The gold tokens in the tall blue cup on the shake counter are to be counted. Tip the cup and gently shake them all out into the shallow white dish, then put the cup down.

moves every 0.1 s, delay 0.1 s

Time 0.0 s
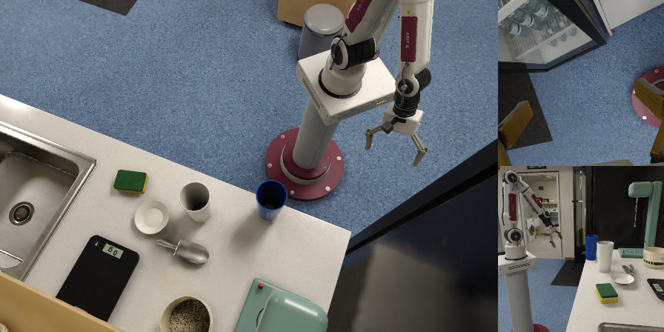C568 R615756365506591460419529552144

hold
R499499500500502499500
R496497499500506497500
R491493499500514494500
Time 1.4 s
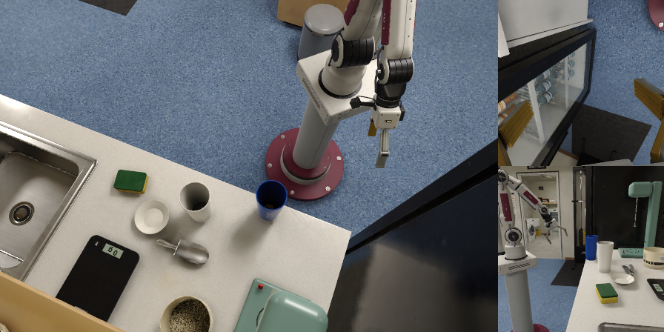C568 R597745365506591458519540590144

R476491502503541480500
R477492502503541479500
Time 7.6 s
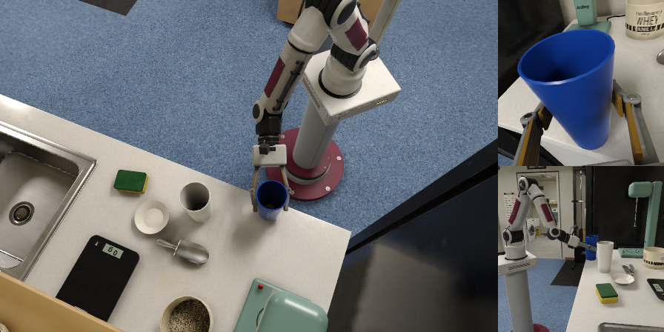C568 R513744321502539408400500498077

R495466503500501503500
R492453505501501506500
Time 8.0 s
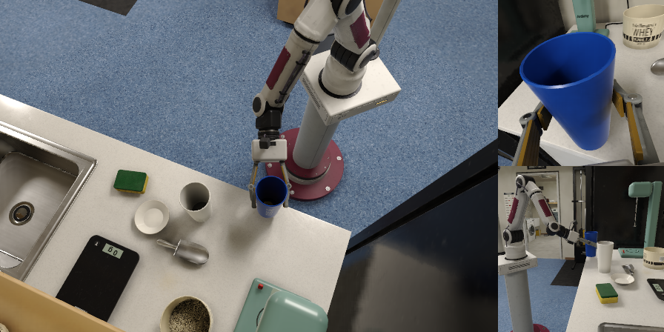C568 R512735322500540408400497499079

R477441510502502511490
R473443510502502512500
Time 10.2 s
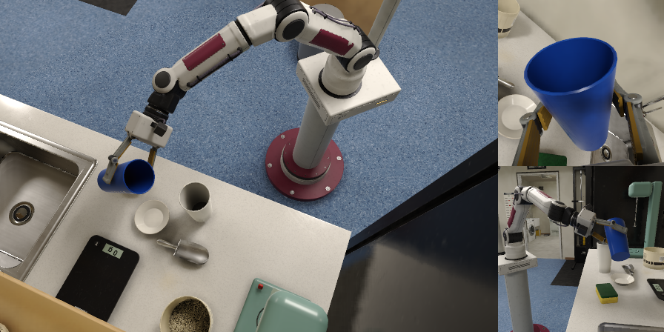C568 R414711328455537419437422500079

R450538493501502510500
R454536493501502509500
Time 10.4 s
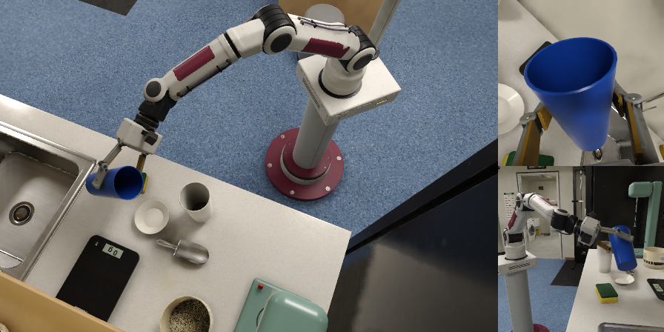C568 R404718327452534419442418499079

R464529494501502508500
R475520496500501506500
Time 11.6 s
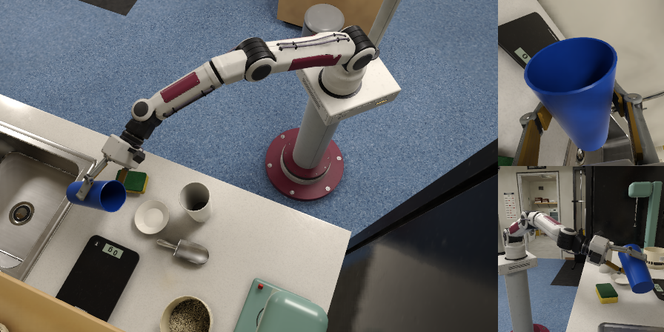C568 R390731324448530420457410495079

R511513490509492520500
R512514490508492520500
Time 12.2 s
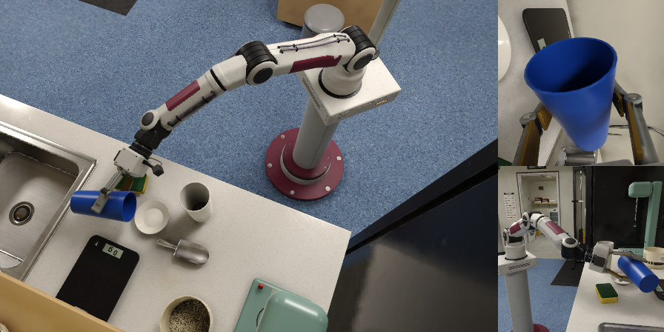C568 R395738319450525417490403477079

R505509496504495513500
R498503498502497509500
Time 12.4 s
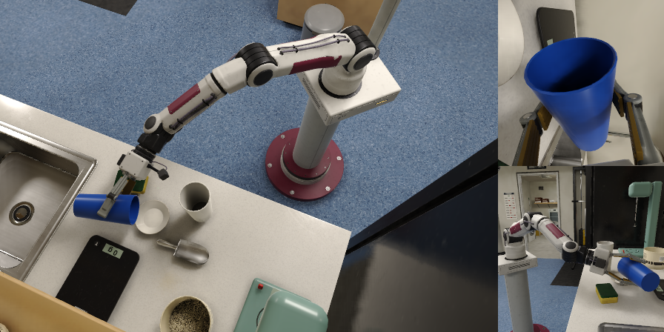C568 R397740317450523416503404472079

R493501498502498506500
R504501499501499504500
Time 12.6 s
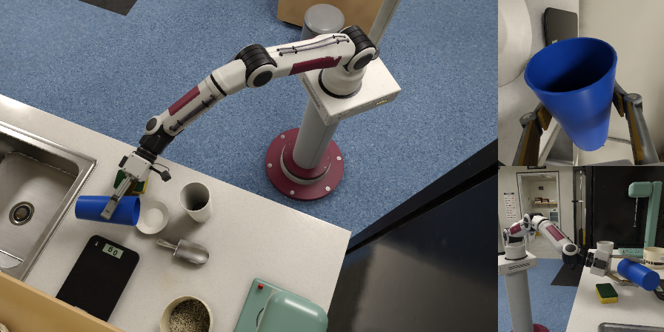C568 R397742316451521415512405470079

R521504498501499503500
R517502499501499503500
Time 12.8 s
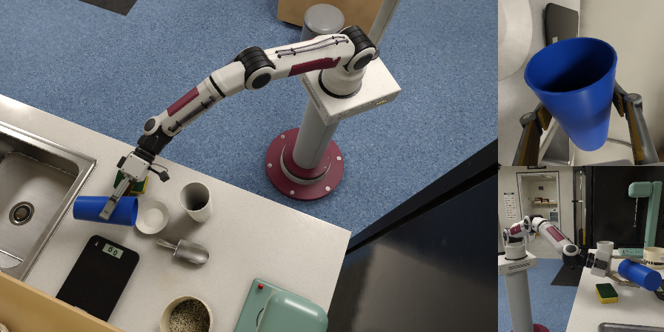C568 R397742316452520415515406469079

R496499499501499503500
R477496500501499503500
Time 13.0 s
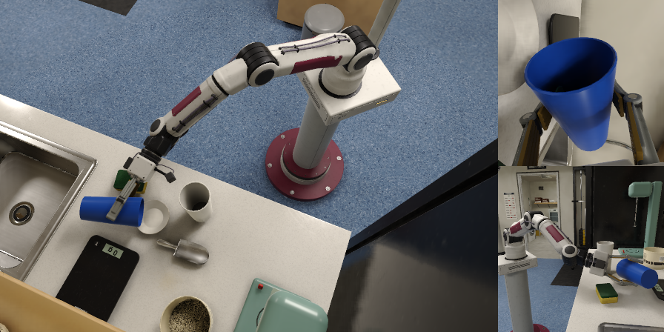C568 R401743316451519415517407469079

R488497500500499503500
R511501500500500503500
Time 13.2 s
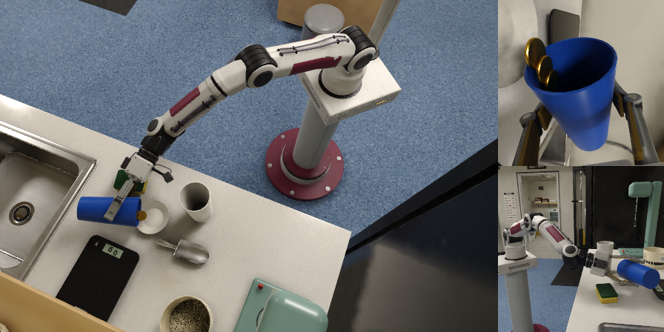C568 R399742316452519415519407468079

R526503499500500503500
R511500498501499502500
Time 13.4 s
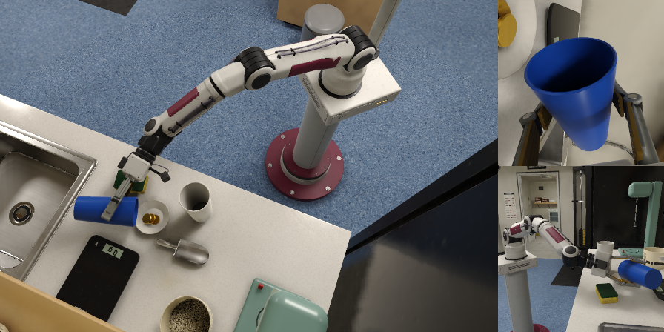C568 R397742316452519414521407468079

R487495499501499502500
R478494499501499503500
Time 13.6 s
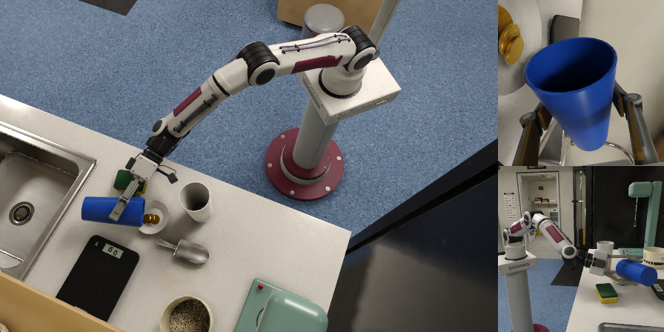C568 R402743315451518414523408468079

R497499500501499503500
R519504500500499503500
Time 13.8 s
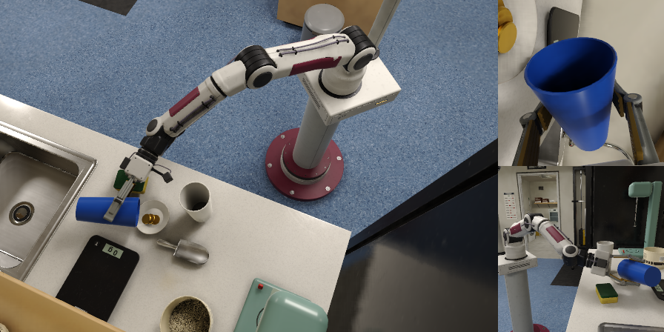C568 R398741315452518414524409467079

R522502500500499503500
R501498499501499503500
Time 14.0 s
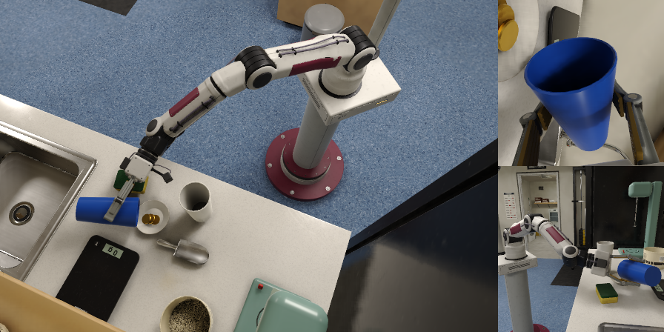C568 R400742315452517414526409468079

R480492498501499503500
R486494499501499503500
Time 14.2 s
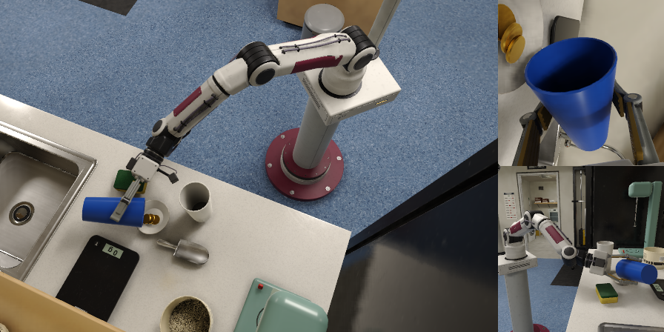C568 R402742315452516414528410467079

R509501500501499504500
R525505500
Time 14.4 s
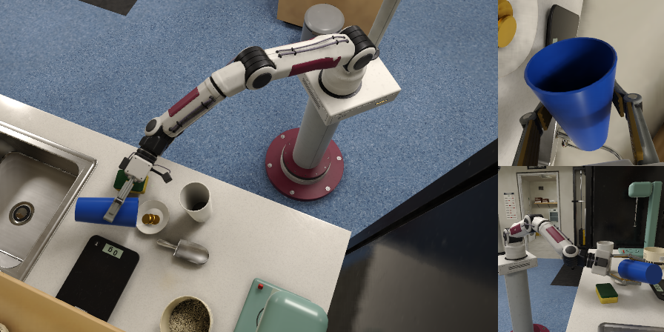C568 R398740315453517413530411467079

R511501499501500503500
R487493498501499503500
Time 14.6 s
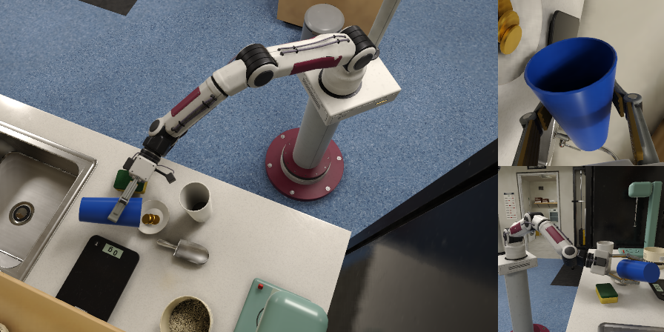C568 R402741315452515413532411467079

R483492498501498504500
R502499500500499504500
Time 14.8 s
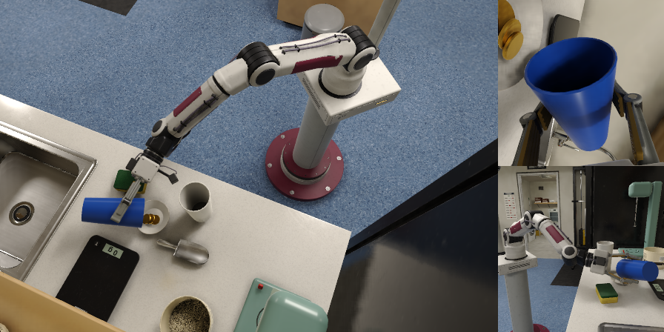C568 R401740314452515413534412466079

R524506500500500504500
R514502500500500504500
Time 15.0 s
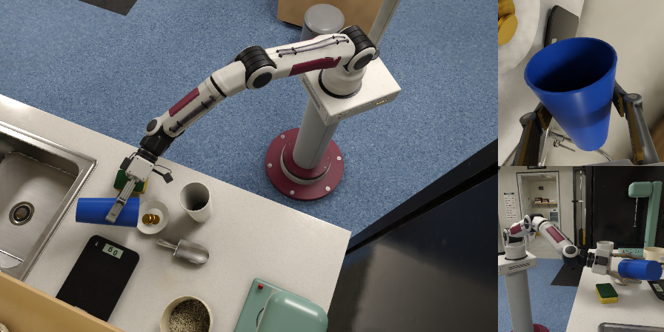C568 R400740314453515413536413466079

R491492498501498504500
R484490498501498505500
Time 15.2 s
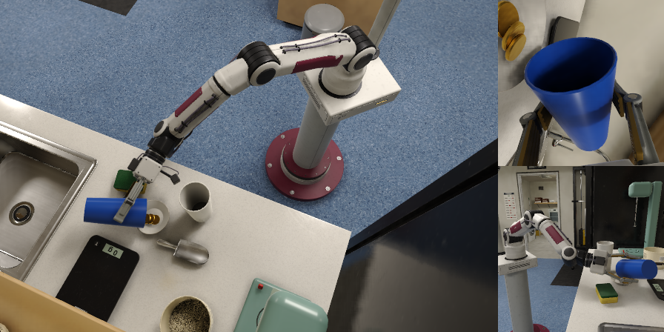C568 R404741314452513413538414466079

R503499500501498505500
R520505500501499506500
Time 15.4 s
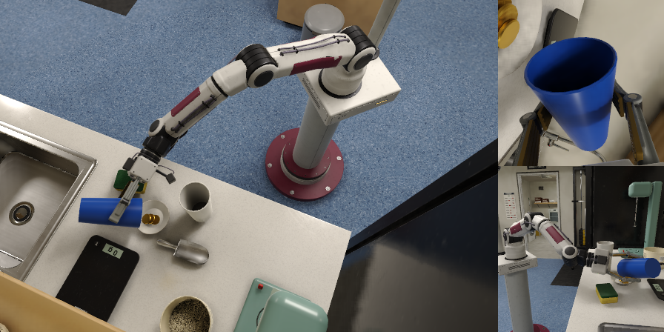C568 R401739314453513412540415466079

R514502500501499506500
R502497499501499505500
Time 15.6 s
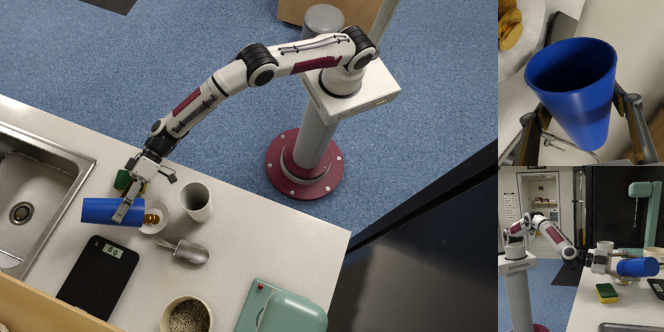C568 R404739314454511412544417466079

R495496499
hold
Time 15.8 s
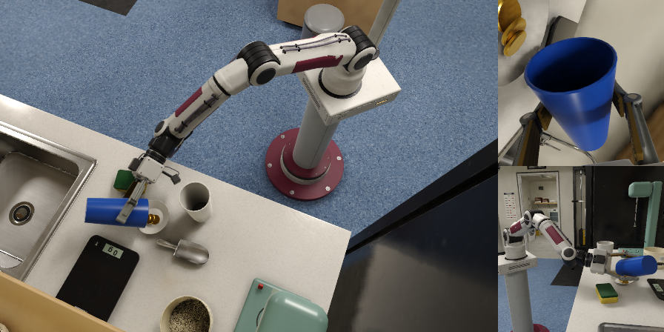C568 R405739314454511412547419465079

hold
hold
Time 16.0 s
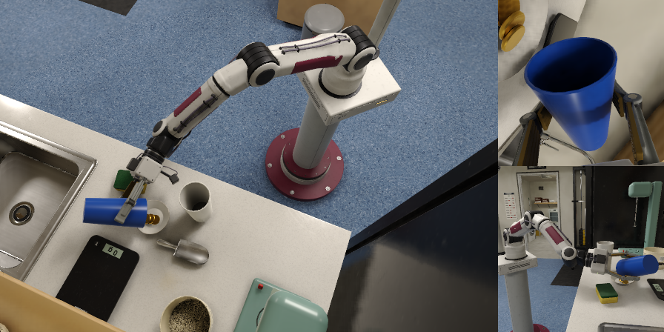C568 R404739314454510412548420465079

R503493502499500498500
R507485505499500495500
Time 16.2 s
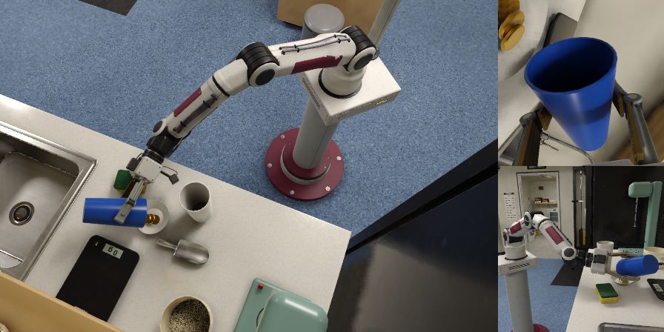C568 R404739314454510412548420465079

R514471511499501489500
R521461516499502484500
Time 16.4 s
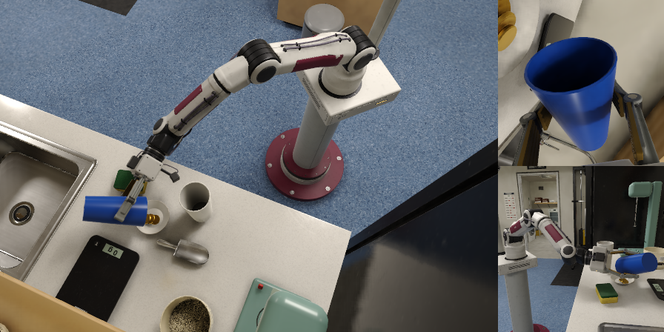C568 R405737314454510412547418466079

R528453520498502481500
R533451521498502480500
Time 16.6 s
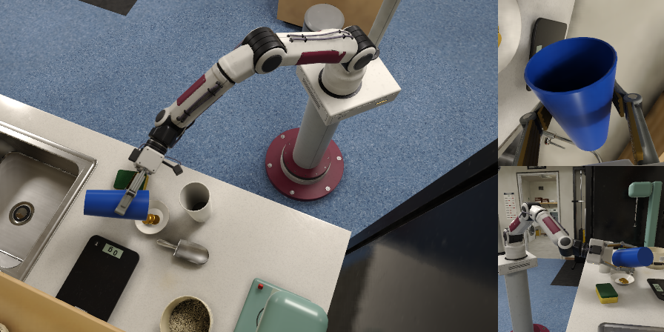C568 R409728318454514412536413467079

R536452521498502479500
R539453520498502479500
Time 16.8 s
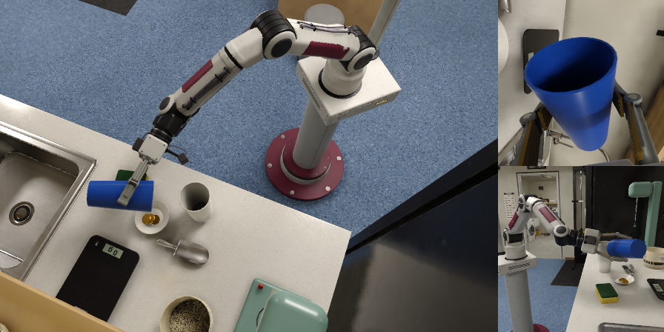C568 R415719321455518413524408468079

R541456520498502478500
R543458519497502478500
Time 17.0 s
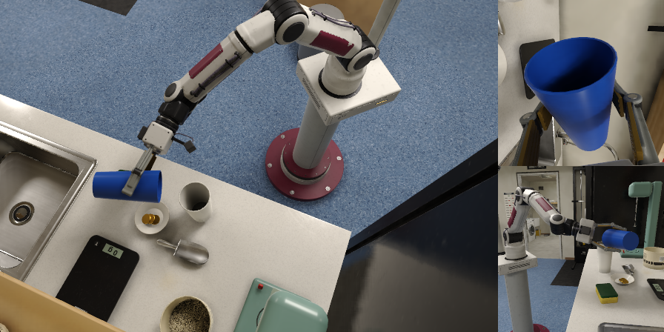C568 R423711325456523413511405469079

R545462518497502478500
R547466516497502478500
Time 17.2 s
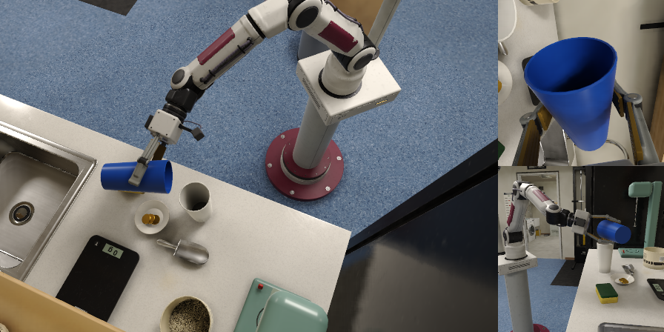C568 R430703328458527413498404472079

R548471515498502478500
R549475513498502478500
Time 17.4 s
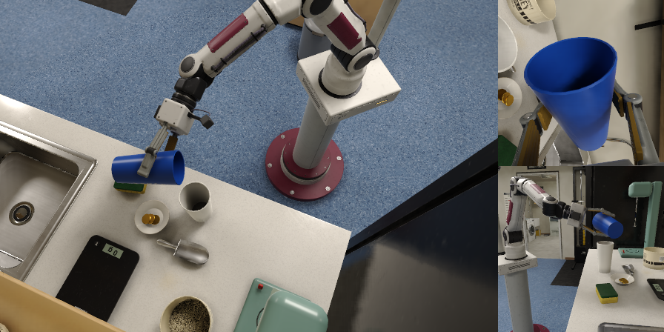C568 R439697331460530413485405474079

R549481510498502478500
R550486508498502477500
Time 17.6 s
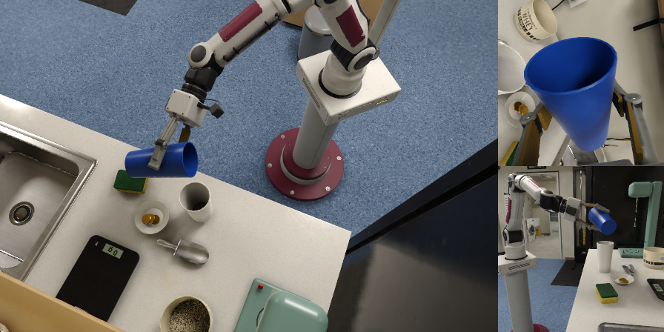C568 R448693333463534413471407476079

R550491505498502477500
R550496503497502478500
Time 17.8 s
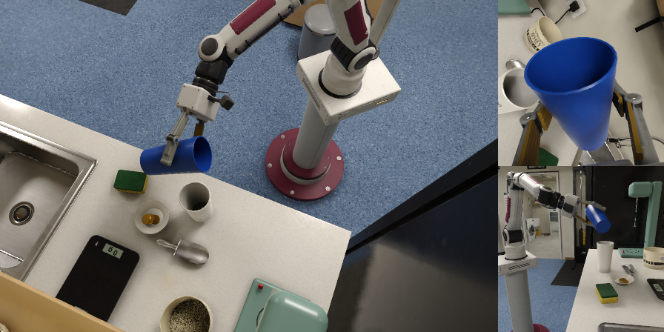C568 R457691335467537413458412478079

R550503500497502478500
R549509498497502478500
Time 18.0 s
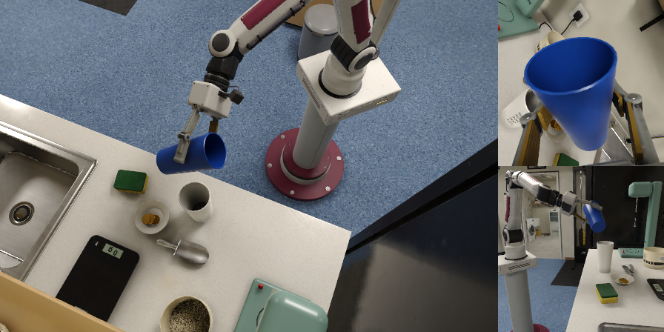C568 R466690335470539413446418481079

R547515495498502478500
R546519492498502478500
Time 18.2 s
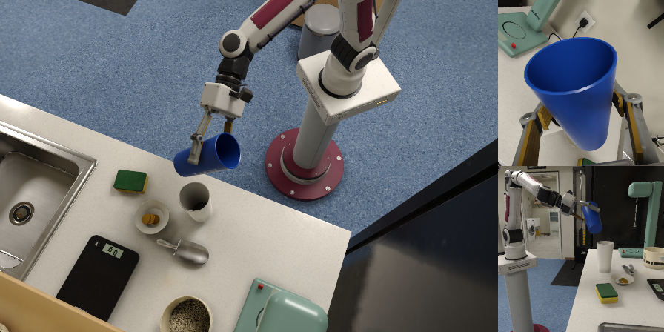C568 R472691335473541413438423483079

R544525490498502478500
R543530488497502478500
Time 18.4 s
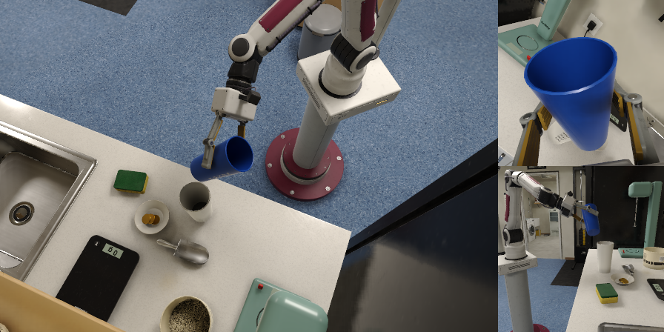C568 R483695333479543412425435486079

R540536486497502478500
R539540483497502478500
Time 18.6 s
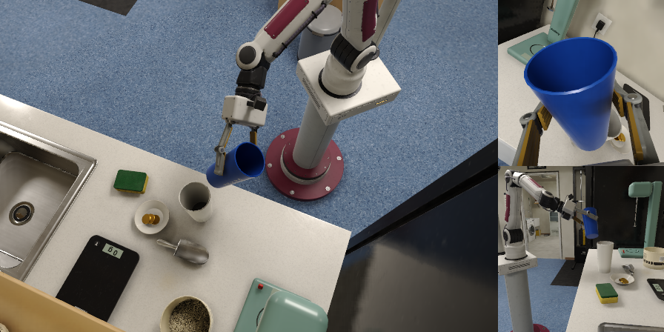C568 R490701330483544412417445489079

R536545482498502478500
R533549481498502478500
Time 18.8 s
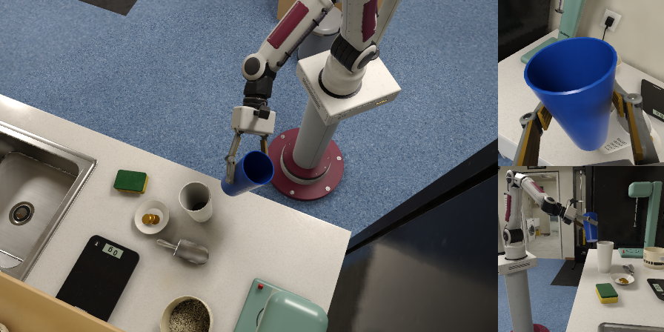C568 R495706328487544411412454490079

R530551481497502479500
R526552481497503479500
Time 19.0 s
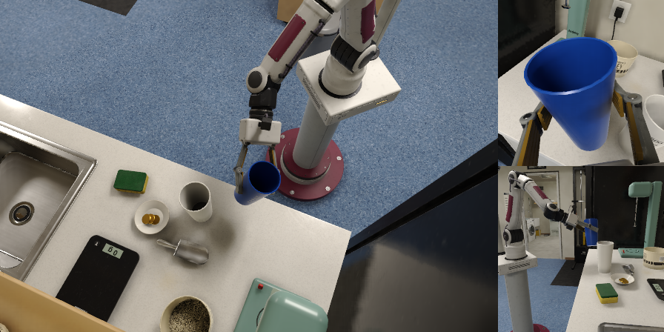C568 R502715325492544411406467492079

R520549483497503481500
R515544486498502483500
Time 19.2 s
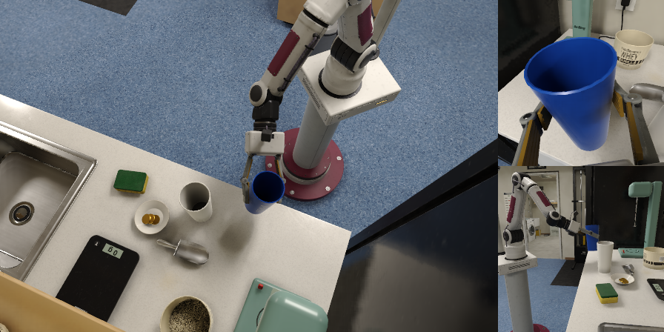C568 R507724321496543410402479495079

R510537490499501488500
R507530494499500493500
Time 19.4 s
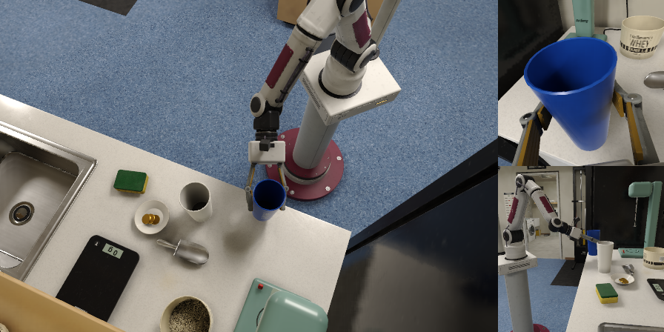C568 R509733318499542409401490497079

R504521497
R502514498500500499500
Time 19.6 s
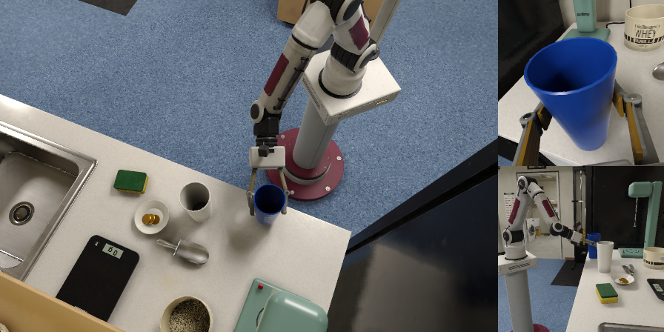C568 R511740316501541409400496497079

R501506499
hold
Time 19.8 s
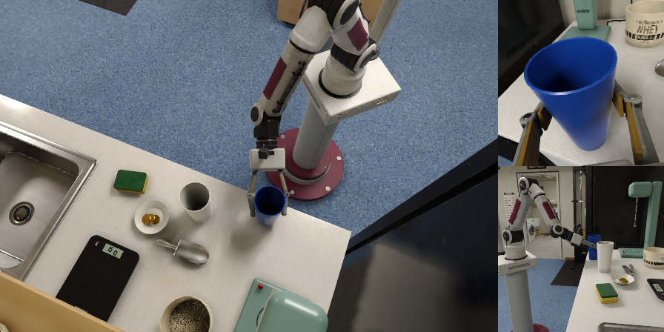C568 R511742316501541409400496497079

hold
hold
R500501500500500500533
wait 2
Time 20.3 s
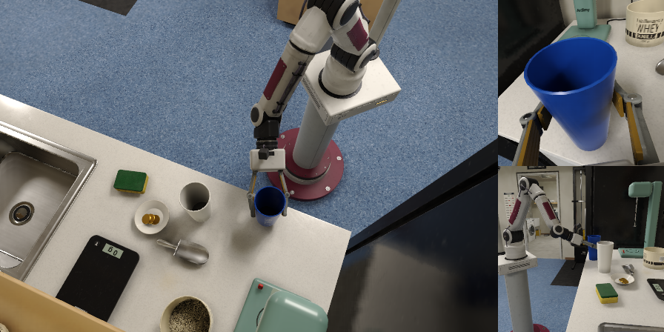C568 R511742316501541409400497497079

hold
hold
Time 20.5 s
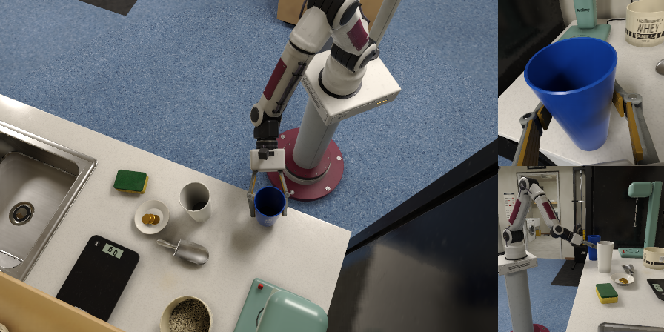C568 R511742316501541409400497497079

hold
R500496505500500500532
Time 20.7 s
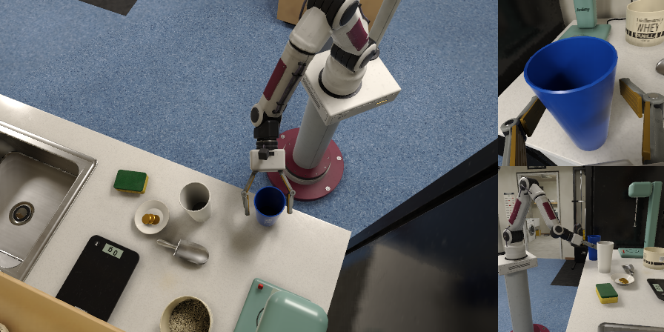C568 R511742316501541409400497497112

R499490514501500500500
R499481527502500500500
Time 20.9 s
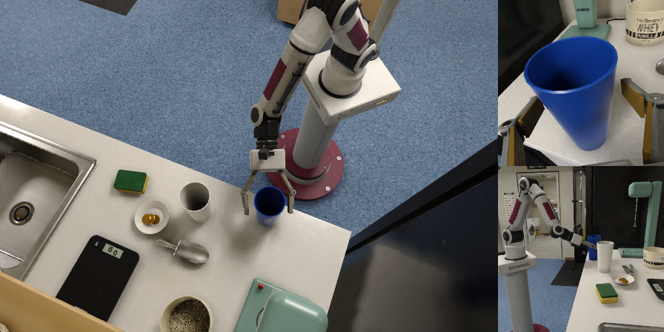C568 R511742316502541409400497497125

R498473540504500500500
R499468548505500500500
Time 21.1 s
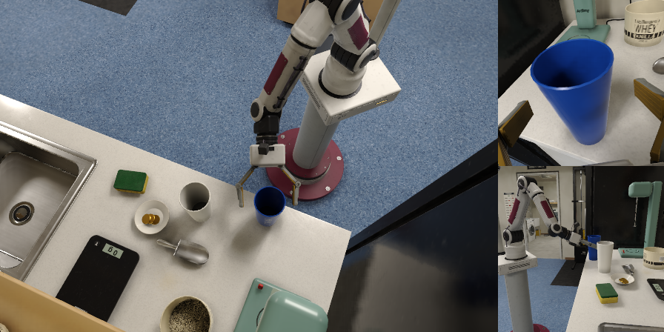C568 R511739320501542409400497497144

R499466550505500500500
R499471544504500500500
